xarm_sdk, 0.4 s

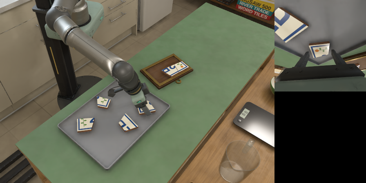R 565 -473 29, 36 19 -91, -47 88 0, 77. Camera 693 -1129 864, -16 64 -75, 96 27 2
arm.set_servo_cartesian([564.9, -473.2, 29.3, 179.9, 24.1, -152.1])
arm.set_gripper_position(592)

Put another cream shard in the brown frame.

arm.set_servo_cartesian([565.3, -472.6, 26.5, 179.9, 24.1, -152.1])
